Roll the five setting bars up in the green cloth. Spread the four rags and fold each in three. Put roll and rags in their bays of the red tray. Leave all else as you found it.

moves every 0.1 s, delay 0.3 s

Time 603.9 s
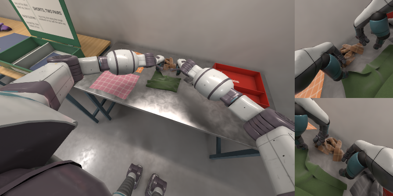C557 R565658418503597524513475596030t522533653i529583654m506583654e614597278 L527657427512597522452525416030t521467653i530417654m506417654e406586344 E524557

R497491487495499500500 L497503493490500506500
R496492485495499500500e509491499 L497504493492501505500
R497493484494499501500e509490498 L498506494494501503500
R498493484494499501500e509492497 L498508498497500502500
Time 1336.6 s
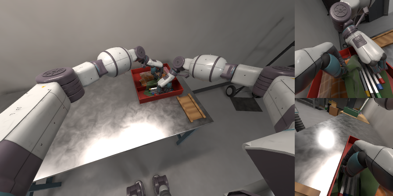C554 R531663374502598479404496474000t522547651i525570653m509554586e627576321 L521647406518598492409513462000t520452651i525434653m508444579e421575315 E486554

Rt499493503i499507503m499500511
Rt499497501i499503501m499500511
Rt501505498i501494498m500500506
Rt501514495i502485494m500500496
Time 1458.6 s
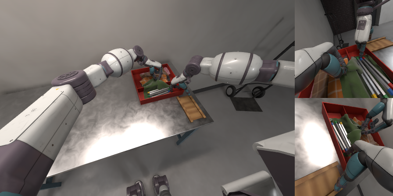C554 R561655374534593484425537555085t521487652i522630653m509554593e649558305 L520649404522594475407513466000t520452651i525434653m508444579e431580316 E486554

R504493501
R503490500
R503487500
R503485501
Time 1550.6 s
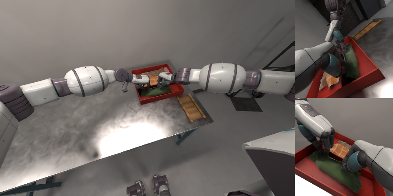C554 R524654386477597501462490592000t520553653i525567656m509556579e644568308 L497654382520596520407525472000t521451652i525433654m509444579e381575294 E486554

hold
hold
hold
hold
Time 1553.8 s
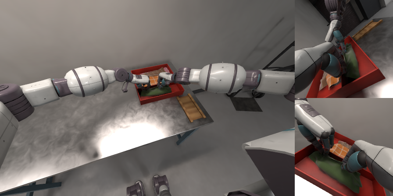C554 R524654386477597501462490592000t520553653i525567656m509556579e644568308 L497654382520596520407525472000t521451652i525433654m509444579e381575294 E486554

R500497500t501485500i498511500m499499512 L500499500t501512501i498488501m500501512
R500497500t502484500i499511499m500499510 Lt500513501i497487501m500501509
R500498500t501487501m500500503 L500498500t500510501m500498505
R500498500t500496500i500503500m500500502 L500498500t500504500i500497500m500499502
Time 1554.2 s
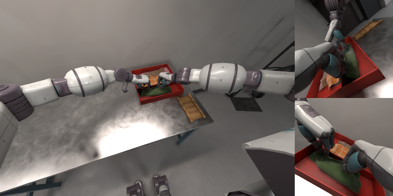C554 R524653386476597501462489592000t520552653i524569655m509555583e644568308 L497654382520596520407525472000t521452652i526432654m509446583e381575294 E486554

R500497501 L500498501
R500496501 L500497500t500499500i500501500
R500496501t500501500i500499500 L500496500
R500495501 L500495500t500495499i500504499m500500499
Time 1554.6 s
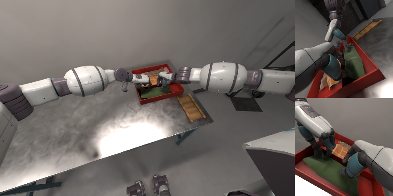C554 R524652386476597501462489592011t522536653i524579655m508555592e644567308 L497653382520596520407525472011t521464653i523420655m509446592e381575294 E486554

R500495501t500498500i499502500 L500495500t501494499i501506499m500500498
R500494501t500495500i499505500 L500494501t500497499i500503499
R500493501 L500493501t500504500i500496500m500500501
R500492502 L499492501t500508501i499492501
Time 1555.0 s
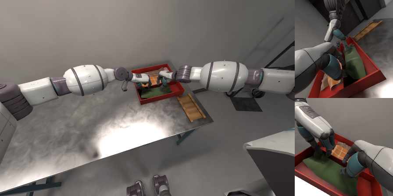C554 R524651387476597502462489592009t521537653i524579655m508555593e644566308 L497652382520596520407525472009t521463653i523421655m509446592e381574294 E486554

R501492502i500501500 L499491500
R501492501 L499490501
R502491501 L499489501e498491501
R502491501 L498489501e497491501
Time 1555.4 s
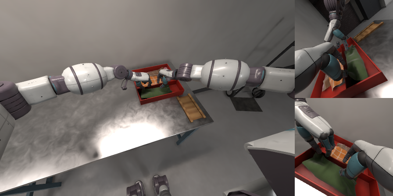C554 R524648387476597502462489592016t521533653i523583655m508555593e645565308 L497649383520596520407525472010t521463652i524420654m509446592e380573295 E486554

R503491501500499499500t500498500i500502500 L498489500t500502500i500498500e497493500
R503492500498499499500t500495500i499505500 L498491499498500500500t500505500i499495500e498495500
R505489501497499498500 L497488500497500500500t500506500i499495500e498493500
R507489501495498497500 L496488499496500500500e498493501
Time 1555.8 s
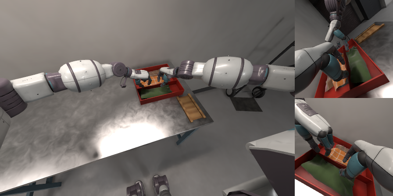C554 R525644388476597502462489592016t521533653i523583655m508555593e645564308 L496644383520596520407525472015t522467653i523417655m509446592e379570295 E486554

R509489501494497496500 L495489498494499500500
R511489501492496495500 L494489499492498500500
R512488500491496495500 L494488500492498500500
R512489500490496494500e497486507 L493489499491499500500
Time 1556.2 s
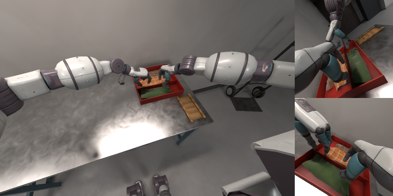C554 R528639388480598496460495591023t521528653i522588655m508555593e646560308 L495639382520597516408524470023t521472653i522412655m509446592e378567295 E486554

R511489499490496494500e495487508 L493490498491499500500
R510490500491495494500 L493491499491499499500
R509491500492496495500 L495491499492499499500
R507494499493497496500 L496495499494499500500
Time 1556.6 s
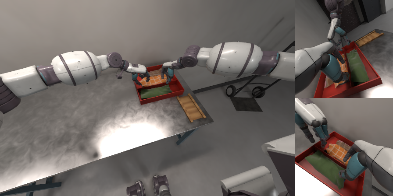C554 R533635387488598483455510589023t521528653i522588655m508555593e646555310 L492634381520598504408520465024t522472653i522412655m509446592e377564295 E486554

R505495500495498497500 L497496500496499501500
R503497500497499498500 L498497500
hold
hold
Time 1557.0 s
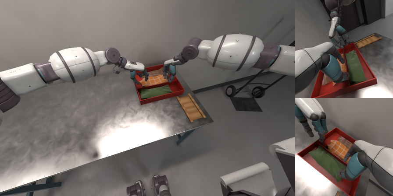C554 R536632387494596473452521585023t521528653i522588655m508555593e644552312 L490632380521598496409518462024t522473653i522412655m509446592e378563296 E486554

hold
hold
hold
hold
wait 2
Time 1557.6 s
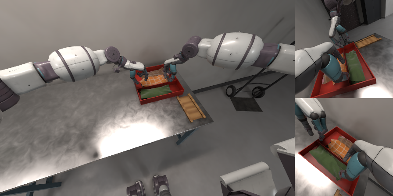C554 R537631386496596471451524584023t521528653i522588655m508555593e644552313 L489631380520598494409516461024t522473653i522412655m509446592e378562296 E486554

hold
hold
hold
hold
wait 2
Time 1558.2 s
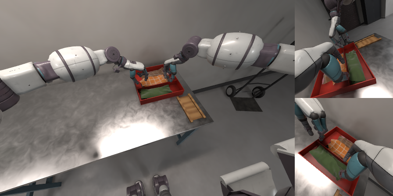C554 R537631386496596471451524584023t521528653i522588655m508555593e644552313 L489631380520598494409516461024t522473653i522412655m509446592e378562296 E486554

hold
hold
hold
hold
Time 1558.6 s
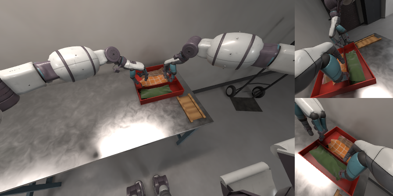C554 R537631386496596471451524584023t521528653i522588655m508555593e644552313 L489631380520598494409516461024t522473653i522412655m509446592e378562296 E486554

hold
hold
hold
hold
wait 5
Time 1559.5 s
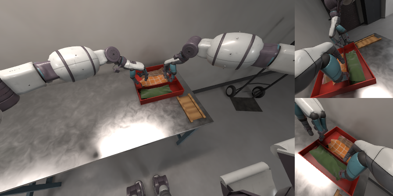C554 R537631386496596471451524584023t521528653i522588655m508555593e644552313 L489631380520598494409516461024t522473653i522412655m509446592e378562296 E486554

hold
hold
hold
hold
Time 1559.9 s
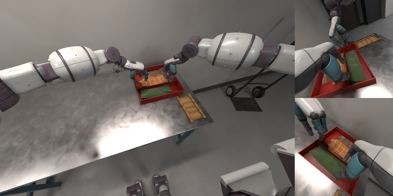C554 R537631386496596471451524584023t521528653i522588655m508555593e644552313 L489631380520598494409516461024t522473653i522412655m509446592e378562296 E486554

hold
hold
hold
hold
hold
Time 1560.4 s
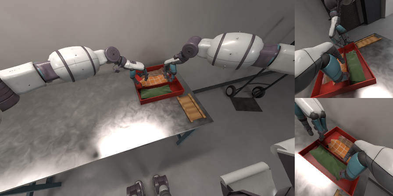C554 R537631386496596471451524584023t521528653i522588655m508555593e644552313 L489631380520598494409516461024t522473653i522412655m509446592e378562296 E486554

hold
hold
hold
hold
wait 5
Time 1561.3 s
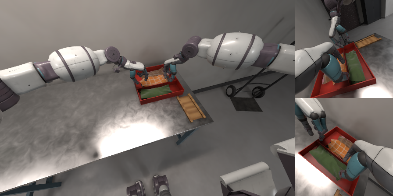C554 R537631386496596471451524584023t521528653i522588655m508555593e644552313 L489631380520598494409516461024t522473653i522412655m509446592e378562296 E486554

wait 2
R500501500500497501500t500499500i500501499
R501501500501494501500t500495500i499505499
R503502499501492501500t500492500i499508500
R503502499501491502500
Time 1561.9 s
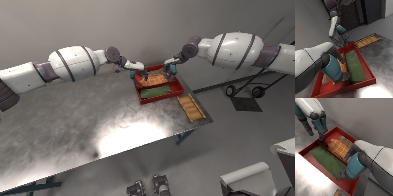C554 R537631386496596471451524584023t521528653i522588655m508555593e644552313 L489631380520598494409516461024t522473653i522412655m509446592e378562296 E486554

R503502499501489503500
R503502499502487503500i500501500
R503502498502486502500
R503503498502485503500
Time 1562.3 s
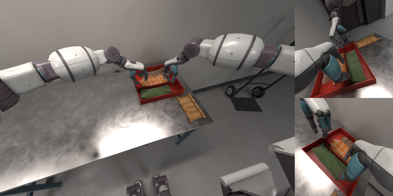C554 R538632386498596472441521578034t521521653i521595655m508555593e644552312 L489631380520598494409516461024t522473653i522412655m509446592e378562296 E486554

R503503498502484503500
R505504498502484503500
R505503498502484503500e500501500
R505504497501483503500e499501501
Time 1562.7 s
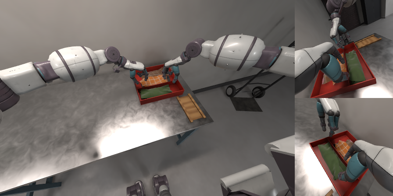C554 R539633386499597475427517566035t521520653i521596655m508555593e645554311 L489631380520598494409516461024t522473653i522412655m509446592e378562296 E486554

R504503498501483503500
R504503498502483504500 L500500500
R504503498502483504500
R504503498502484503500
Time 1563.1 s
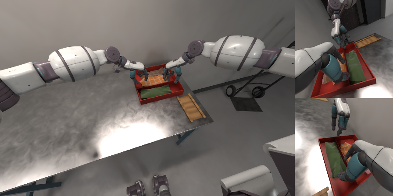C554 R541634385501598478413512547035t521520653i521596655m508555593e645554311 L489631380520598494409516461024t522473653i522412655m509446592e378562296 E486555

R504503498502485502500
R504503498501485502500
R504503498501487502500
R503503499501488502500
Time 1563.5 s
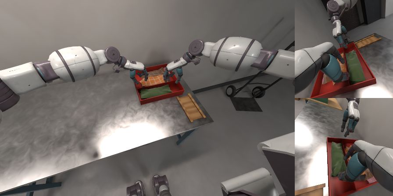C554 R543635384501598482403505522035t521520653i521596655m508555593e644557311 L489631380520598494409516461024t522473653i522412655m509446592e378562296 E486554

R503502499501489502500
R503502499501491502500
R502501499501493501500
R501501499500495501500
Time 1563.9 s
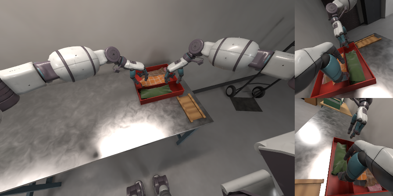C554 R545637384501599485400502503035t521520653i521596655m508555593e643559312 L489631380520598494409516461024t522473653i522412655m509446592e378562296 E486554

R500501500500497500500
hold
hold
hold
